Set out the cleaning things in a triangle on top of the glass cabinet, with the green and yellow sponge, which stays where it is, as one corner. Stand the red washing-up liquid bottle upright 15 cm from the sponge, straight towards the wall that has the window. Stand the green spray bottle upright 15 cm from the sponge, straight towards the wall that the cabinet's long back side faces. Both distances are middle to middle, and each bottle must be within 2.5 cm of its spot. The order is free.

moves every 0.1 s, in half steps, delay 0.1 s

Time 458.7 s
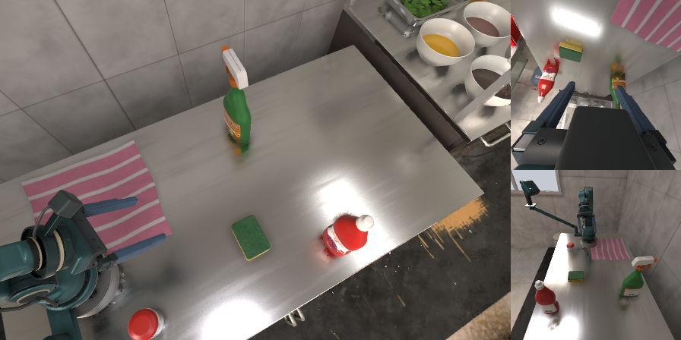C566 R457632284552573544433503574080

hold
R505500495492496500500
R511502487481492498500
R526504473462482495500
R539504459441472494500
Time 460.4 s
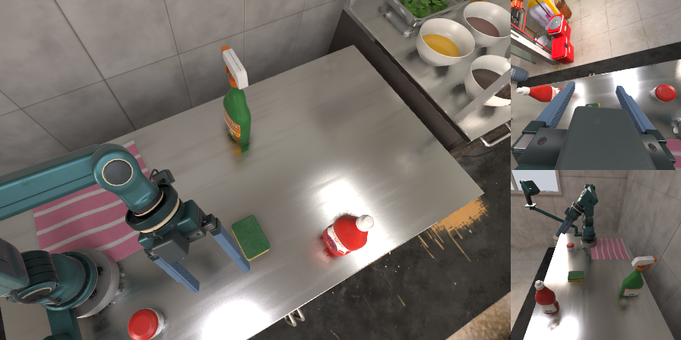C566 R493624258547575454412535467080

R523486494476490502500
hold
hold
hold
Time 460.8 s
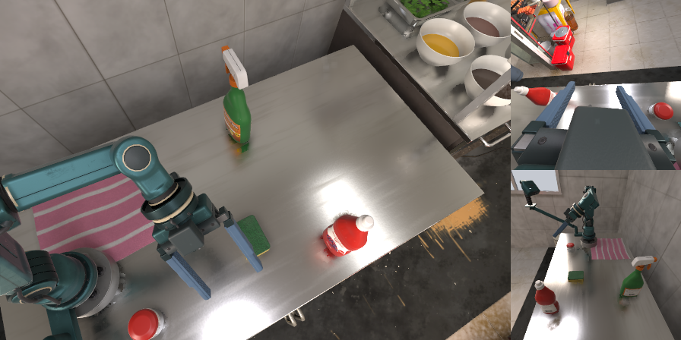C566 R497622257549568446414528457080

hold
R515504509496492499500
R534508520492480500500
R563514538483462498500
R587516553476448496500
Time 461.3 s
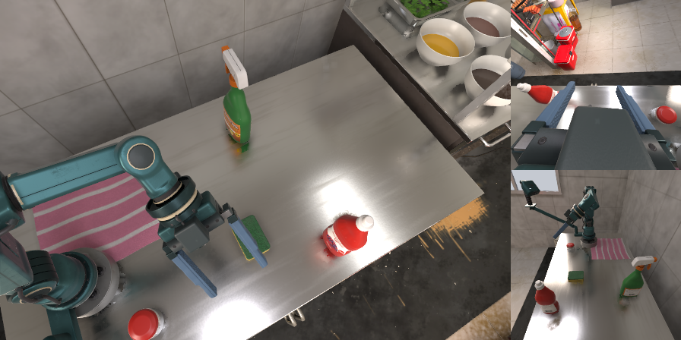C566 R500622259553567447417527451080

R607520564469436493500
R617522572467430492482
R620524578466428488500
R619524582466428486500
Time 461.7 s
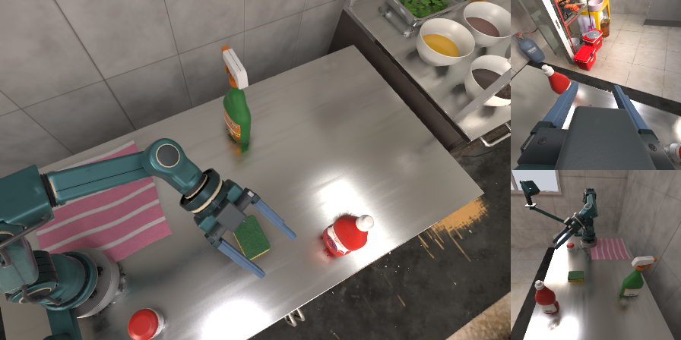C566 R517625269571556458440519422062

R612522579468432485500
R603522576471436484500
R585518561476446487500
R566516550483458488500
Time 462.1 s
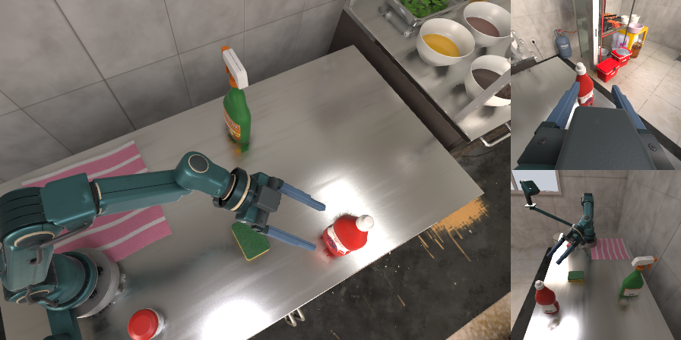C566 R535629281587544479473506404062

R545512534488472493500
R528508522492482494500
R515504511
R507500504
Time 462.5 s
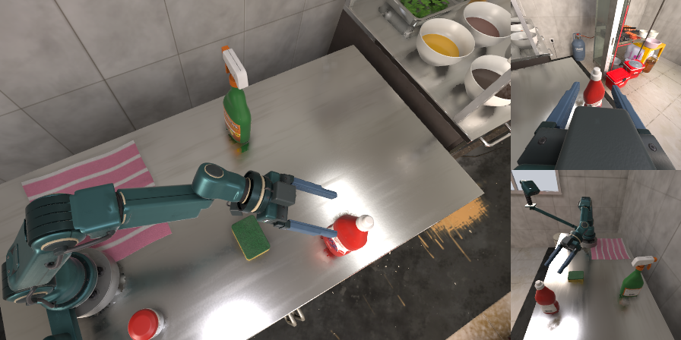C566 R543631287592539490489500401062

R502500501500498500500
hold
hold
hold
R516506498
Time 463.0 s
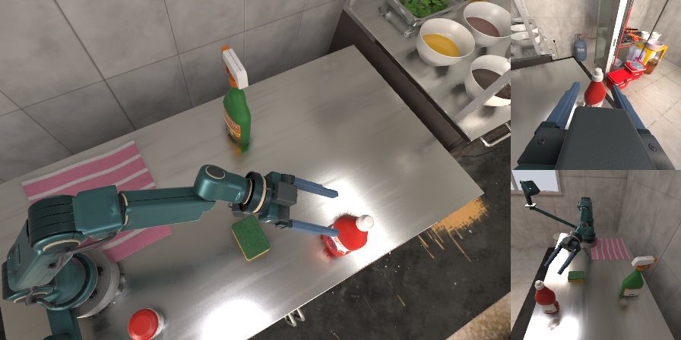C566 R543631287592539491491500400062

R536514497
R561524495
R575530494
R579532493
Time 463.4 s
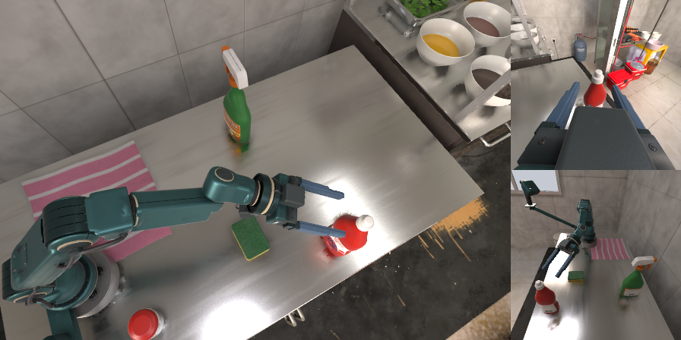C566 R548633287592539491490500400062

R570528493
R554522495
R538516497
R522508499
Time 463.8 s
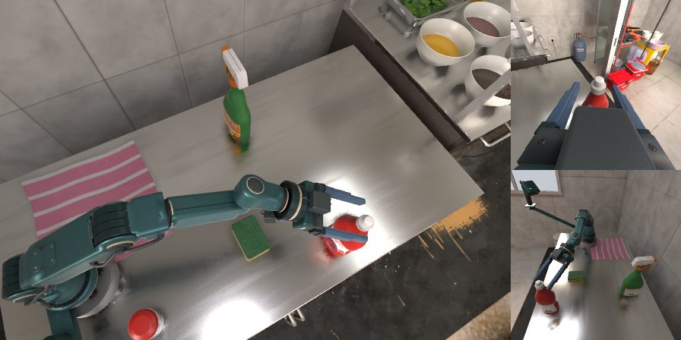C566 R559638285592539491490500400062

hold
R504502501
R502500501500500500460
R500500500500500500460
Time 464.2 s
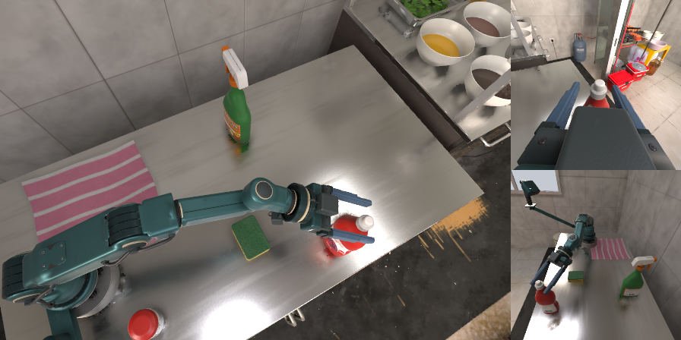C566 R562639285592539491491500400062

R500500500500500500460
R500500500500500500490
R500498500500500500490
R500488500500500498490
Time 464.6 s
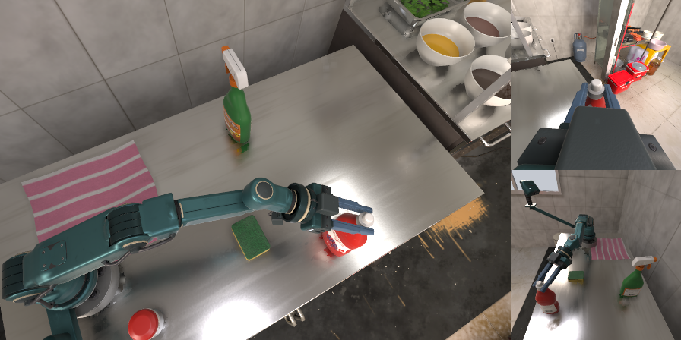C566 R562639285592539491491500400030

R500474500
R500454500
R500440500
R500440500
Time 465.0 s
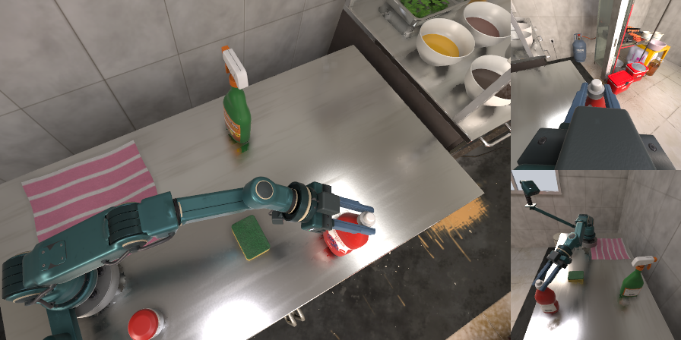C566 R562636285592539491491500400030

R500450502
R500468502
hold
hold
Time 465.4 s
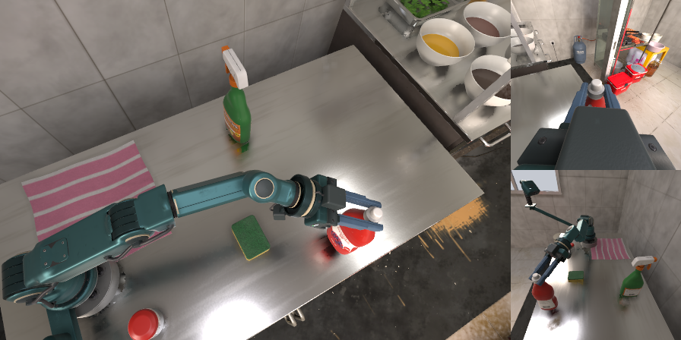C566 R562628285592538491491500400030

R500496502
hold
hold
hold
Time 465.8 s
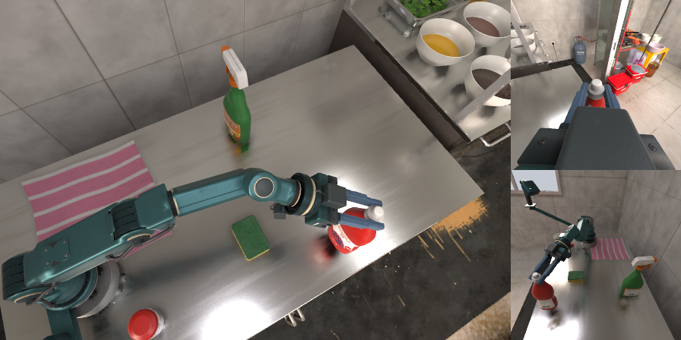C566 R562627285592538491491500400030

R497496497
R492496492500504500500
R482496486500506500500
R473498482500510500500
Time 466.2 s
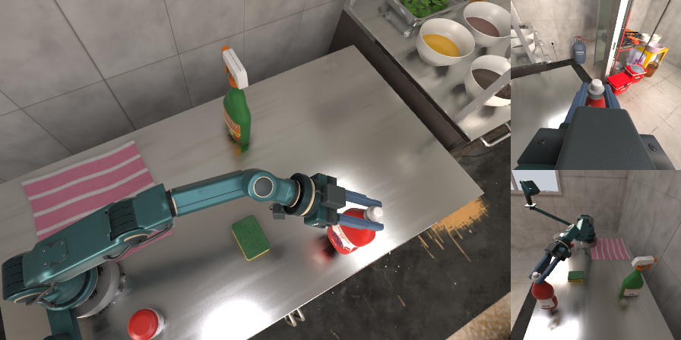C566 R561627285592538490490500401030

R460498473500514500500
R446500466500520500500
R431498455500526500500
R421498447500530500500
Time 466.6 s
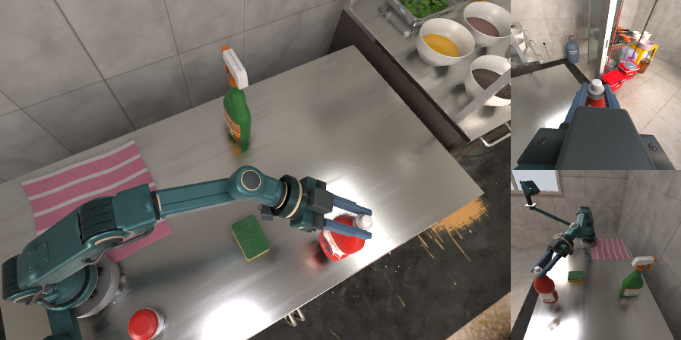C566 R555627280591539482481500402030

R414498443500532498500
R411498442500532498500
R409498442500534498500
R409498442502534500500
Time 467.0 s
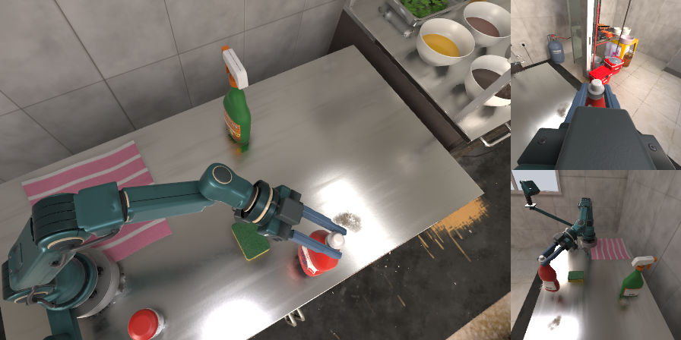C566 R541628271586538467465500406030

R408498442500534500500
R406498445500534498500
R405498447500532498500
R404498452500532498500
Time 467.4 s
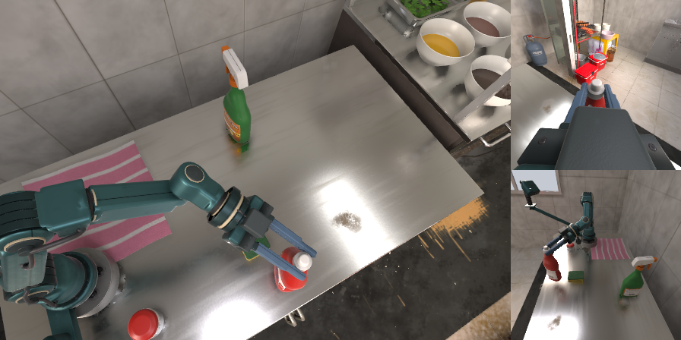C566 R528628263580539454450500413030

R401498458500530500500
R399498465500530500500
R396498472500526500500
R396498480498524500500
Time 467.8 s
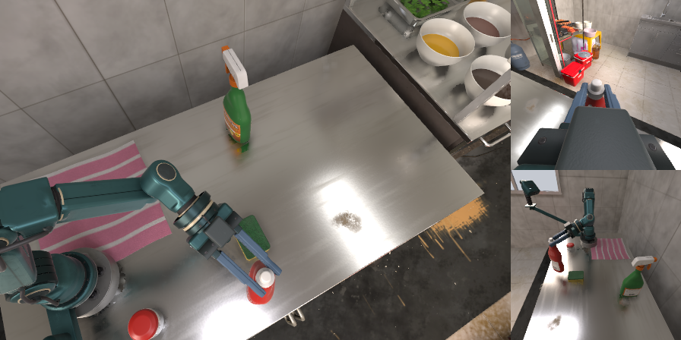C566 R510627256570539440435500424030

R398498494498518500500
R400498510498514500500
R404498528
R409500539500502498500
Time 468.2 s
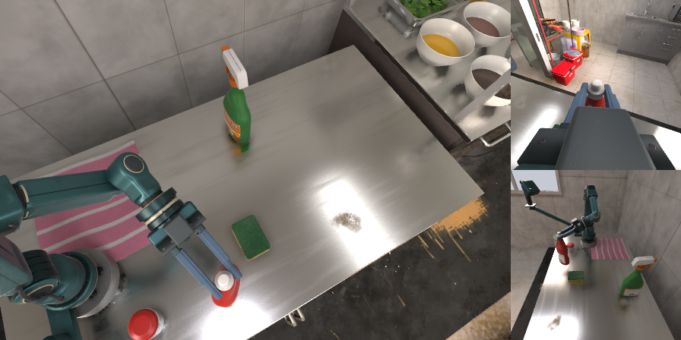C566 R493627256564539434428500430030

R413502546
R417508549498496500500
R430524542
R448540531
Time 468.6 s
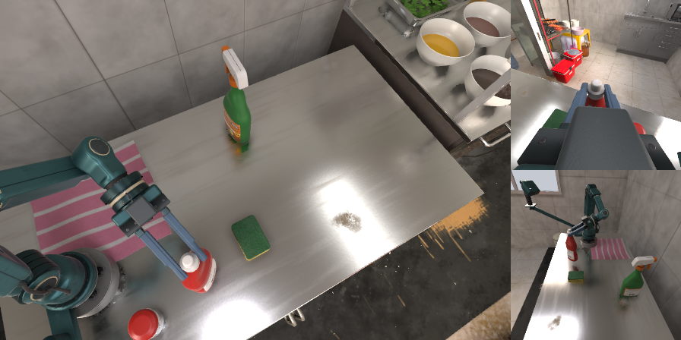C566 R479628263565538435429501429030

R469548518
R485548508
R495540503
R496530501
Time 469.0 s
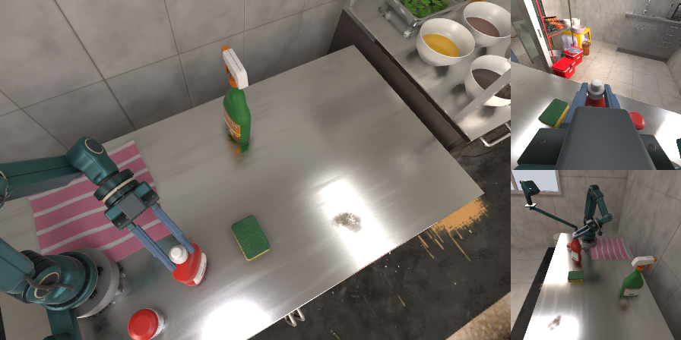C566 R474636266566538435429500429030

R498518500
R498508500500500500500
hold
hold
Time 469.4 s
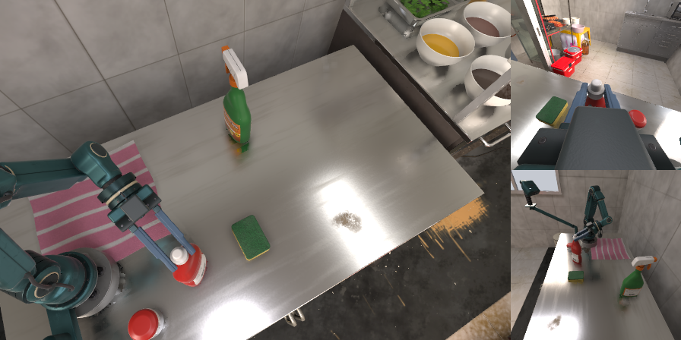C566 R474639266565538435429500429030

hold
R500502500500500500532
hold
hold
hold
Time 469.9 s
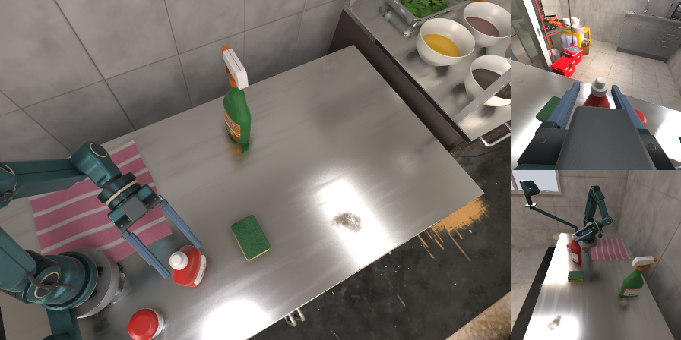C566 R474639266565538435429500429061

R499500502
R488494511
R476486527500498502500
R463472552502494501500
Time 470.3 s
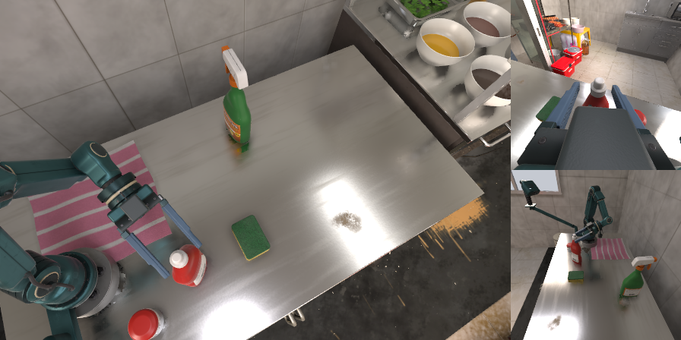C566 R473639267565538435429500429062

R458462580503486503500
R475458607505470505500
R498460626506452509500
R519462637507440511500
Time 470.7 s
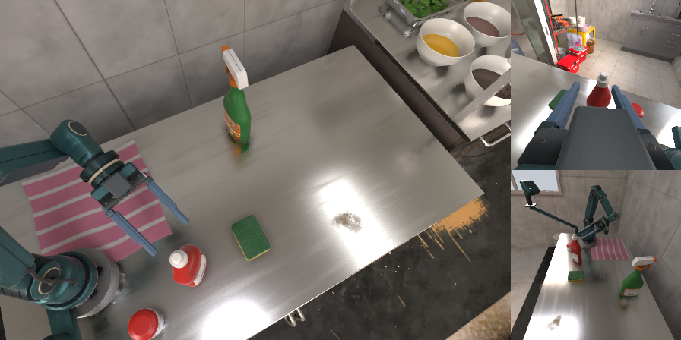C566 R468633278569540440435500424062

R530464645507432513500
R534466648505428513500
R533472650503426514484
R533480652503426514500
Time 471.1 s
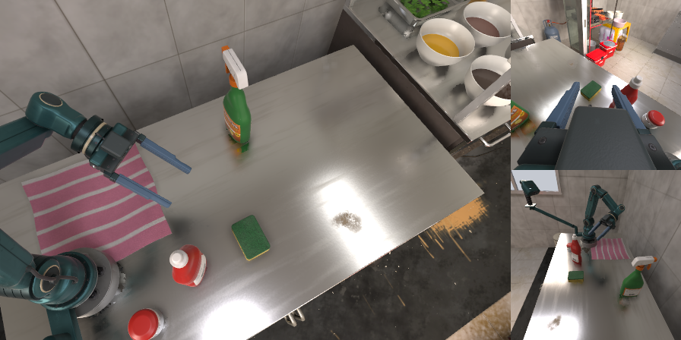C566 R471628301582548469465500407062

R532488655501424514500
R530494655501424514500
R528498654499424515500
R525502650497424513500
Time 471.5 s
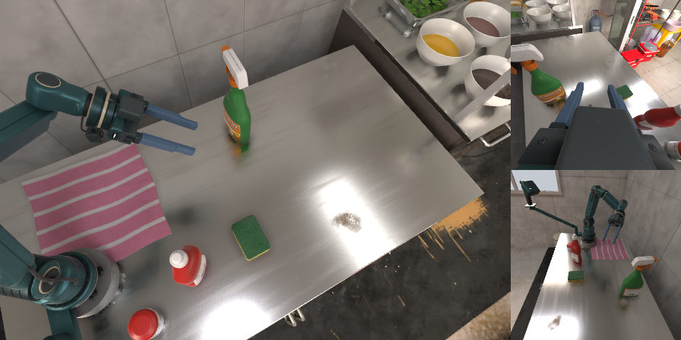C566 R476626325583555504505500400046

R523504645497428513500
R520504623497438511500
R516504599498450507500
R513502569499464504500
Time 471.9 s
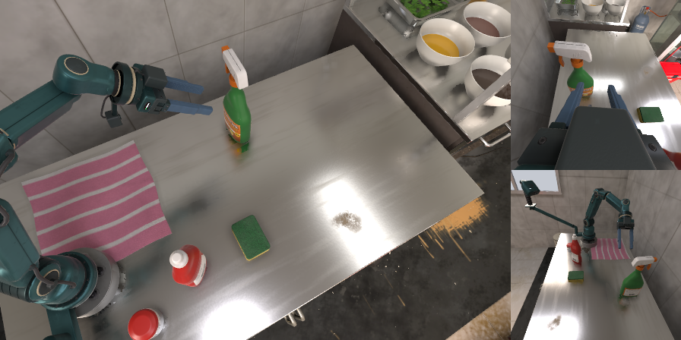C566 R480627348571563533543500410046

R509502543500476502500
R506500523
R502500510500494500500
hold
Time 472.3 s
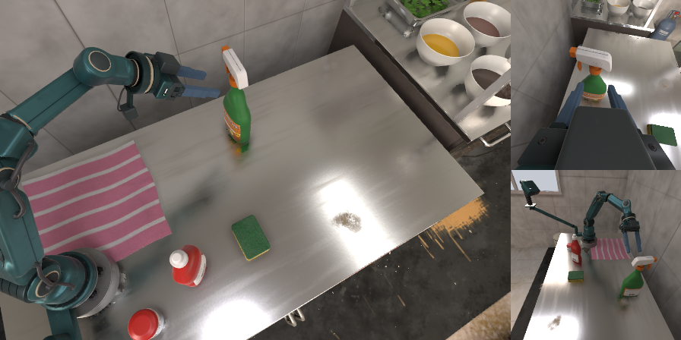C566 R481627357563564543556500417046

hold
hold
R514514507
R528530514
R547548523
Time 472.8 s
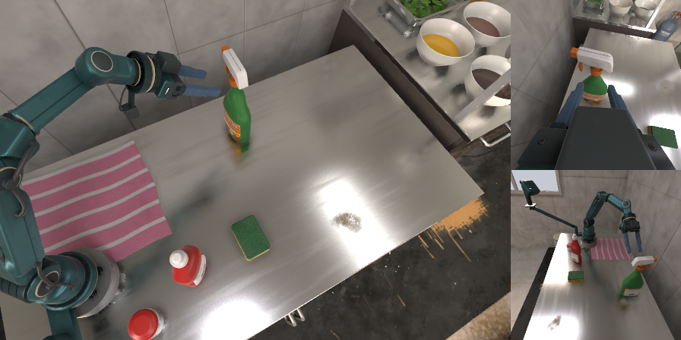C566 R482627358563564544558500418046

R557560531500498500500
R561562537
R554556536
R542542529
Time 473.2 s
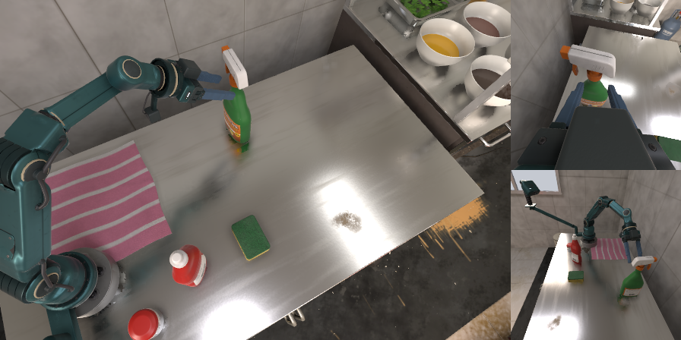C566 R490636363562565544558500419046

R530530521
R517516512
hold
hold
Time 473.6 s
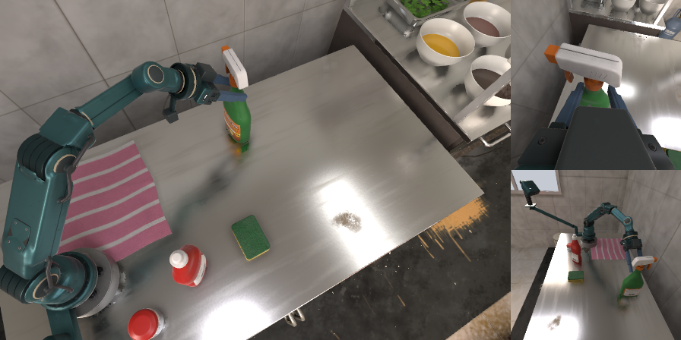C566 R496642367562565545558500419046

R500500500500500500460
R500500500500500500460
R500500500500500500460
hold
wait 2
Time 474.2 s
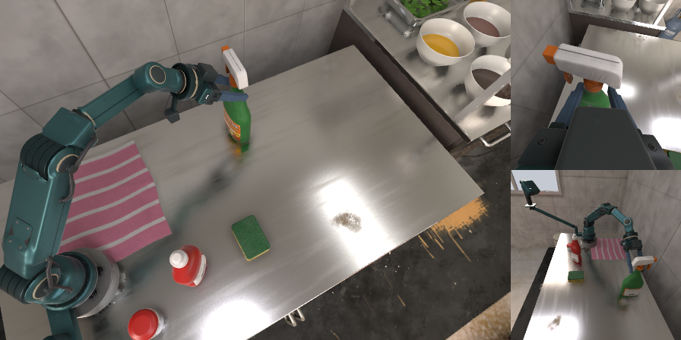C566 R496642367562564545558500419043

R501502498500502500470
R500502500500500500500
R500500500
R500488500
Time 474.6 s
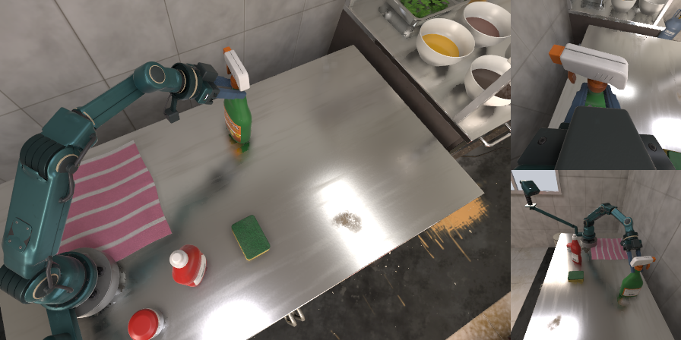C566 R496642367562564545558500419030

R500476500
R502464500
R500456502
R500462500
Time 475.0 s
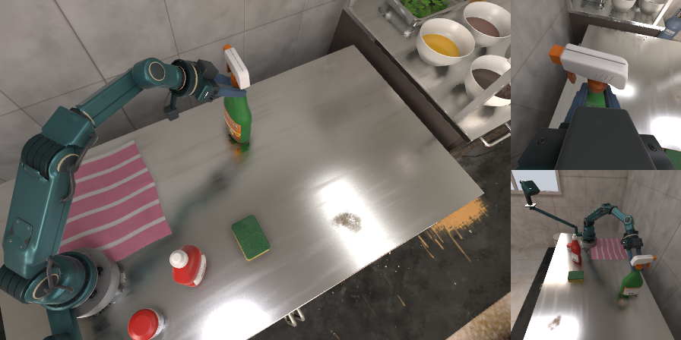C566 R496639367562565544558500419030

hold
hold
hold
hold
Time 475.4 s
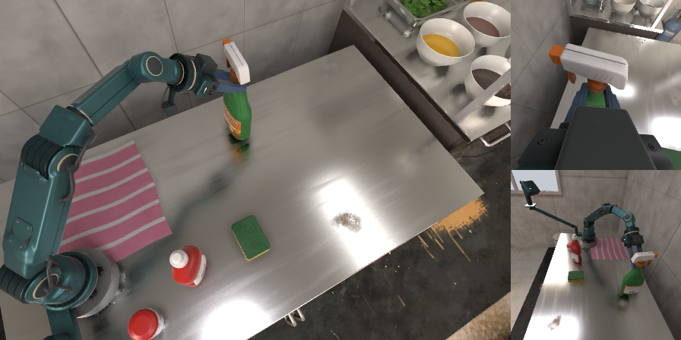C566 R496636367562565544558500419030

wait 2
R498496490501504498500
R496496476501506498500
R493496456502510500500
R491496438500514500500
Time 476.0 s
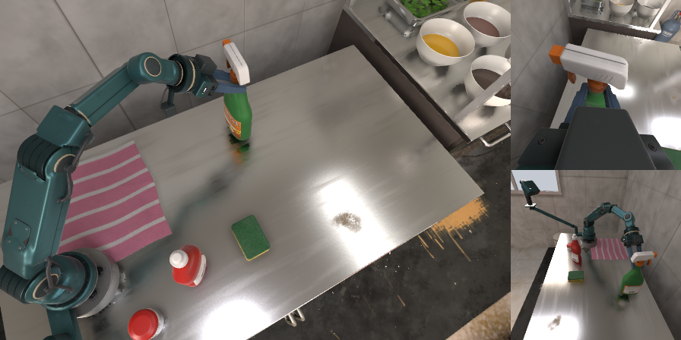C566 R496636365563564544557500418030

R487496421500518500500
R486498411500520500500
R485498407500522500500
R485498405500522500500
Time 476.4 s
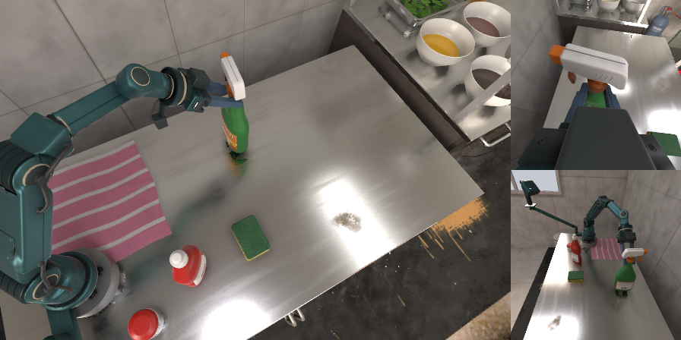C566 R494636354567564538550500413030

R484498403500522500500
R486498401500522500500
R486498401500524500500
R486498401500524500500
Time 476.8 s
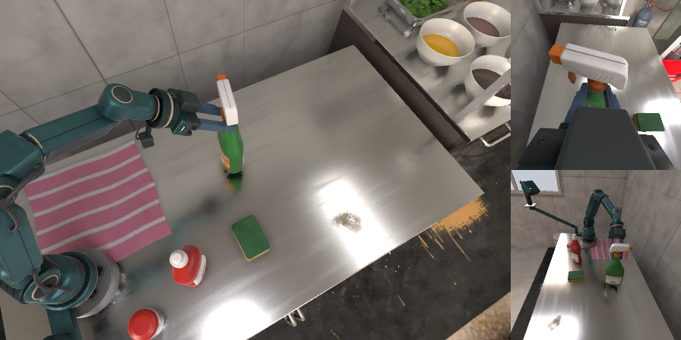C566 R492636338571564530539500408030

R486500402500524500500
R488506408500522500500
R491518432500516498500
R494530458
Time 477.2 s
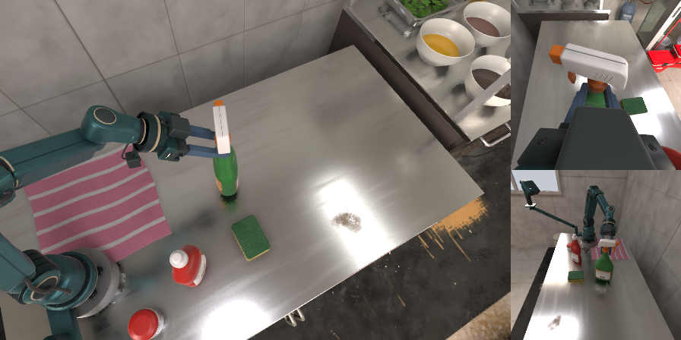C566 R490637323573565521527500404030

R497530480
R498524492500502500500
R500514498
hold
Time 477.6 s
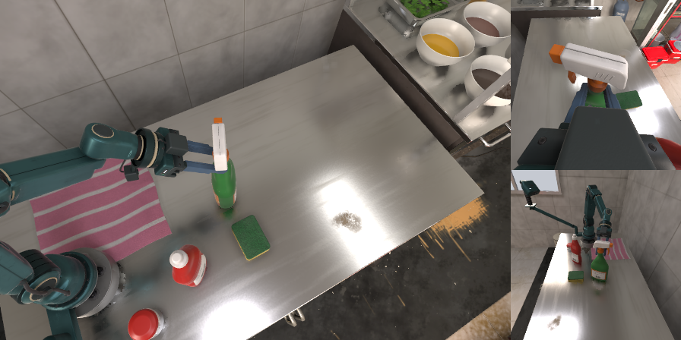C566 R489641317575564518523500403030

R498500500
hold
hold
R500504500500500502516
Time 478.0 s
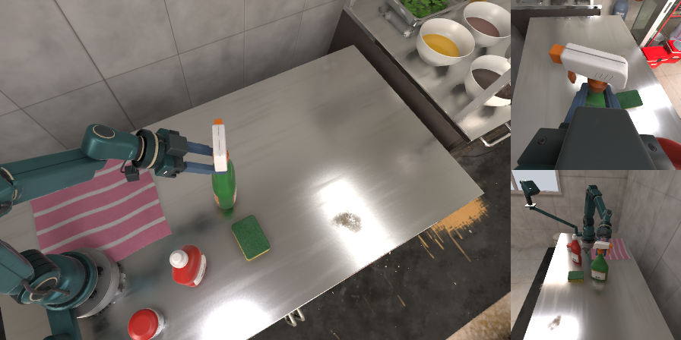C566 R489642318575564517523500403030

hold
hold
R500500500500500500500
R493492498
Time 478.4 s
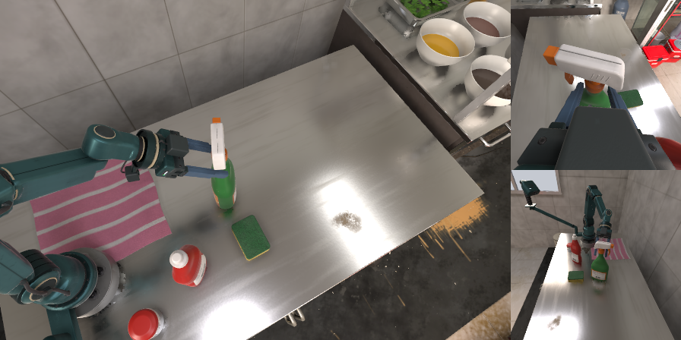C566 R489642318574564518523500403046

R480480495
R456464490
R430446484
R413444480
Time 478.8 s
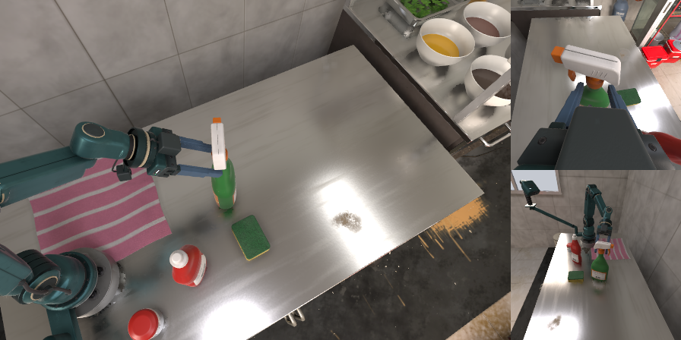C566 R485639317575564518523500403046

R410454477
R421470478498500500534
R442482483
R462490489
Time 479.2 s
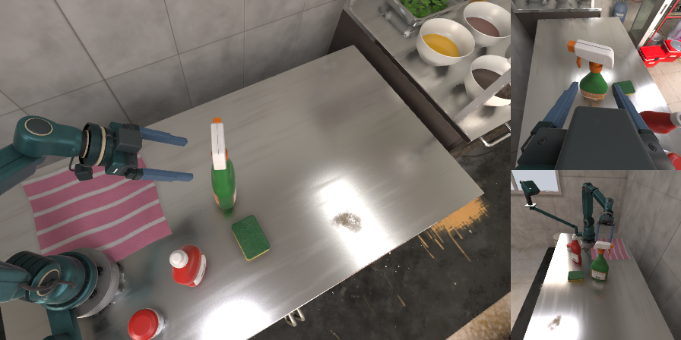C566 R471631313575564518523500403079

hold
hold
hold
hold
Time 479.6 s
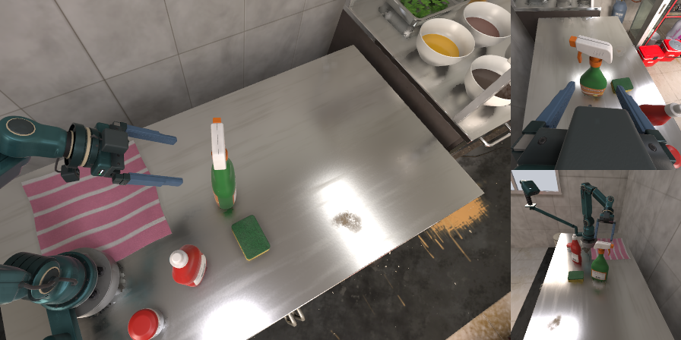C566 R468630312575564517523500403080

hold
hold
hold
hold
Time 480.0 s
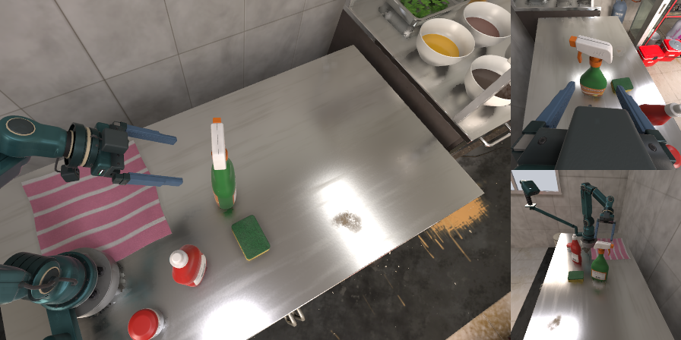C566 R468630312575564517523499403080

hold
hold
